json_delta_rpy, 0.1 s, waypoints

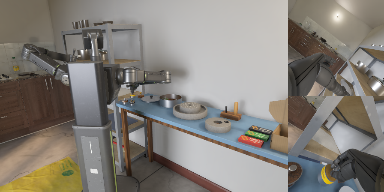R 571 -103 86, 29 13 -95, 86 39 32, 5, tips 12 31 104, 20 47 105, 5 51 105, -8 33 50, -18 34 44. L 474 383 423, 99 -4 -15, -5 -100 -6, 81, tips 13 10 103, 18 -89 104, 3 -89 105, -11 -90 102, -24 -88 86. Base. Camera -1120 -517 556, 94 17 -28, 16 -99 -5

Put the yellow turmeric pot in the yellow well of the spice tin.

{"right": {"position": {"x": -19.5, "y": -84.0, "z": 45.2}, "rotation": {"roll": 0.0, "pitch": -0.1, "yaw": -11.0}, "grip": 0.00, "thumb": {"thumb_x": 1.1, "thumb_y": 7.9, "thumb_z": -2.4}, "index": {"index_x": -1.2, "index_y": -3.2, "index_z": -1.7}, "middle": {"middle_x": -0.1, "middle_y": -4.6, "middle_z": -1.8}, "ring": {"ring_x": 0.0, "ring_y": 0.5, "ring_z": -0.7}, "little": {"little_x": 0.2, "little_y": 0.3, "little_z": -1.3}}, "left": {"position": {"x": -0.5, "y": 0.1, "z": 0.5}, "rotation": {"roll": 0.0, "pitch": -0.1, "yaw": 0.0}}, "base": {"forward": -0.1, "left": 0.0, "turn_left": 0.0}}
